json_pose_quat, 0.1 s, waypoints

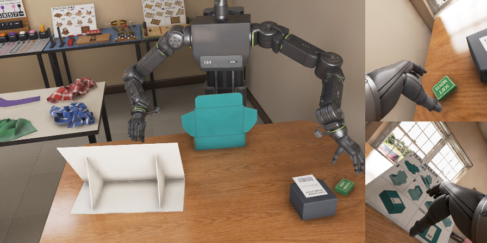R 528 -304 901, 57 8 -82, 81 11 57, 81, tips 13 -10 103, 17 89 104, 3 90 105, -11 90 102, -23 86 87. L 590 480 844, 0 -1 -100, -62 -78 1, 79, tips 13 6 104, 18 -85 106, 4 -86 105, -11 -86 102, -24 -85 87. Base. Camera 1770 137 1666, -86 -18 -47, -16 98 -8
{"right": {"position": [0.528, -0.304, 0.901], "rotation": [0.196, 0.626, 0.719, 0.228], "gripper": 0.081, "thumb": [0.013, -0.010, 0.103], "index": [0.017, 0.089, 0.104], "middle": [0.003, 0.090, 0.105], "ring": [-0.011, 0.090, 0.102], "little": [-0.023, 0.086, 0.087]}, "left": {"position": [0.590, 0.480, 0.844], "rotation": [0.006, 0.944, -0.331, 0.003], "gripper": 0.079, "thumb": [0.013, 0.006, 0.104], "index": [0.018, -0.085, 0.106], "middle": [0.004, -0.086, 0.105], "ring": [-0.011, -0.086, 0.102], "little": [-0.024, -0.085, 0.087]}, "base": [0.000, 0.000, 0.000]}

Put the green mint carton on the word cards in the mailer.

{"right": {"position": [0.527, -0.304, 0.901], "rotation": [0.195, 0.625, 0.722, 0.225], "thumb": [0.013, -0.011, 0.103], "little": [-0.024, 0.089, 0.086]}, "left": {"position": [0.598, 0.489, 0.841], "rotation": [0.000, 0.957, -0.291, 0.000], "thumb": [0.013, 0.007, 0.105], "index": [0.018, -0.086, 0.105], "middle": [0.004, -0.086, 0.106], "ring": [-0.011, -0.086, 0.103], "little": [-0.024, -0.085, 0.088]}}
